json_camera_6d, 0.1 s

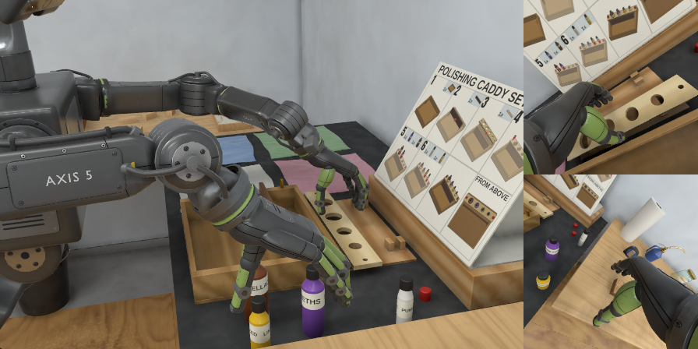R 30 142 638, 4 92 39, 98 -12 18, 96, tips 15 -12 123, 21 106 124, 4 106 125, -13 107 122, -28 104 102. L 170 68 1164, 6 95 31, -98 12 -16, 69, tips 15 -5 125, 21 -88 125, 5 -88 125, -13 -89 122, -27 -90 109. Base. Camera 591, -5 -92 -39
{"right": {"position": [0.030, 0.142, 0.638], "rotation": [-0.214, -0.370, 0.904, 0.976, -0.122, 0.181], "gripper": 0.096, "thumb": [0.015, -0.012, 0.123], "index": [0.021, 0.106, 0.124], "middle": [0.004, 0.106, 0.125], "ring": [-0.013, 0.107, 0.122], "little": [-0.028, 0.104, 0.102]}, "left": {"position": [0.170, 0.068, 1.164], "rotation": [0.192, 0.294, -0.936, -0.980, 0.117, -0.164], "gripper": 0.069, "thumb": [0.015, -0.005, 0.125], "index": [0.021, -0.088, 0.125], "middle": [0.005, -0.088, 0.125], "ring": [-0.013, -0.089, 0.122], "little": [-0.027, -0.090, 0.109]}, "base": [0.000, 0.000, 0.000]}

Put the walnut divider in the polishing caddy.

{"right": {"position": [0.030, 0.142, 0.638], "rotation": [-0.214, -0.369, 0.904, 0.976, -0.123, 0.181], "gripper": 0.096, "thumb": [0.015, -0.012, 0.123], "index": [0.021, 0.106, 0.124], "middle": [0.004, 0.106, 0.125], "ring": [-0.013, 0.107, 0.122], "little": [-0.028, 0.104, 0.102]}, "left": {"position": [0.170, 0.073, 1.166], "rotation": [0.192, 0.294, -0.936, -0.979, 0.116, -0.164], "gripper": 0.069, "thumb": [0.016, -0.005, 0.125], "index": [0.022, -0.088, 0.125], "middle": [0.005, -0.088, 0.125], "ring": [-0.013, -0.089, 0.122], "little": [-0.027, -0.092, 0.109]}, "base": [0.000, 0.000, 0.000]}
